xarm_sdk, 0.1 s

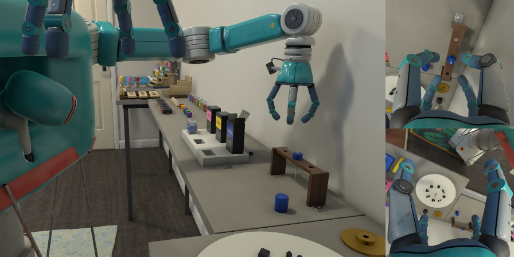R 295 -141 324, 0 0 -100, 0 100 0, 126, tips 0 -73 123, 72 0 123, 0 72 123, -72 0 123. L 548 307 170, -2 0 -100, 19 98 -1, 46, tips 0 30 123, 30 0 123, 0 -30 123, -30 0 123. Base. Camera 424 -423 321, -14 96 -25, 99 15 1
right.set_servo_cartesian([294.6, -140.6, 324.0, 180.0, -0.1, -180.0])
right.set_gripper_position(850)
right.move_thumb(0.0, -72.6, 123.2)
right.move_index(72.4, 0.0, 123.3)
right.move_middle(0.0, 72.4, 123.3)
right.move_ring(-72.4, 0.0, 123.3)
left.set_servo_cartesian([548.0, 306.5, 169.9, -179.7, -0.8, 168.9])
left.set_gripper_position(312)
left.move_thumb(0.0, 29.9, 123.2)
left.move_index(30.1, 0.0, 123.0)
left.move_middle(0.0, -29.8, 123.2)
left.move_ring(-29.7, 0.0, 122.9)
base.move(0.0, 0.0, 0.0)

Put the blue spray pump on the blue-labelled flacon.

right.set_servo_cartesian([294.7, -140.4, 323.9, 179.9, -0.1, -180.0])
left.set_servo_cartesian([561.8, 286.6, 139.3, -179.8, -0.2, 170.9])
left.set_gripper_position(314)
left.move_thumb(0.0, 29.7, 123.2)
left.move_index(29.8, 0.0, 122.9)
left.move_middle(0.0, -29.9, 123.1)
left.move_ring(-30.2, 0.0, 122.9)
